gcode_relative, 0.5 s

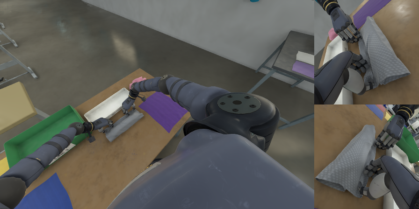R 568 -155 15, 0 2 -100, -8 100 2, 32, tips 15 22 124, 21 69 126, 4 69 125, -12 69 122, -27 71 109. L 550 49 15, 1 -2 -100, -18 98 -2, 33, tips 15 -23 124, 21 -73 125, 4 -69 125, -12 -69 121, -27 -71 109. Base. Head -40 56. Camera 104 -46 750, 43 -36 -83, -64 -77 0

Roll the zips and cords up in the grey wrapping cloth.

T1 G91 G1 X-0.2 Y-4.6 Z-2.0 A0.0 B0.0 C0.0 S47.4
T1 M100 (thumb) 1.0 -4.8 0.5
T1 M100 (index) 0.0 5.6 -0.1
T1 M100 (middle) 0.0 4.8 0.0
T1 M100 (ring) 0.0 5.2 0.1
T1 M100 (little) -0.9 5.1 0.0
T2 G91 G1 X-0.6 Y4.2 Z-0.1 A0.0 B0.0 C0.0 S49.9
T2 M100 (thumb) 0.1 7.2 0.6
T2 M100 (index) 0.4 -3.5 0.9
T2 M100 (middle) -0.1 -5.2 0.1
T2 M100 (ring) 0.0 -5.3 0.0
T2 M100 (little) 0.1 -5.2 0.0
